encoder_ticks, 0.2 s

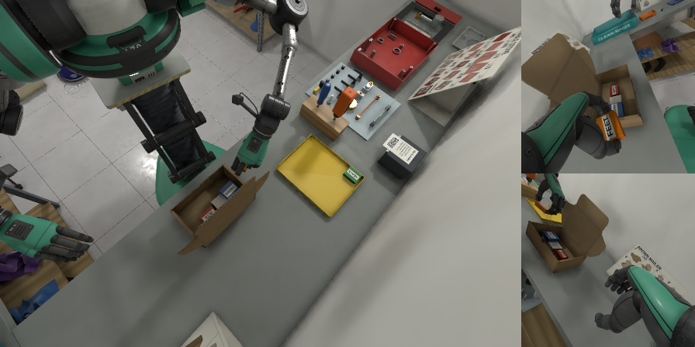R joints -23 32 38 122 80 -74 -43, 357 -365 1023, 21 16 -96, 79 56 27, 53, tips 15 13 124, 21 81 125, 4 81 125, -12 81 122, -27 83 110. L joints 45 58 -62 111 84 -53 -17, 391 114 959, -16 -8 -98, -48 88 1, 50, tips 15 -13 124, 23 -78 125, 6 -78 125, -10 -42 56, -22 -42 51. Torso joints 377. Base. Camera 674 -66 1673, -28 27 -92, 59 81 6
1784,2415,2481,3436,2954,1207,1561,53,15,13,124,21,81,125,4,81,125,-12,81,122,-27,83,110,2557,2706,1344,3314,3004,1440,1859,50,15,-13,124,23,-78,125,6,-78,125,-10,-42,56,-22,-42,51,377,0,0,2048

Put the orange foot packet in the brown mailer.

1784,2415,2481,3436,2955,1207,1561,53,15,13,124,21,81,125,4,81,125,-12,81,122,-27,83,110,2604,2601,1302,3272,2977,1407,1864,35,16,-27,122,23,-71,124,6,-70,124,-11,-43,56,-21,-41,51,377,0,0,2048
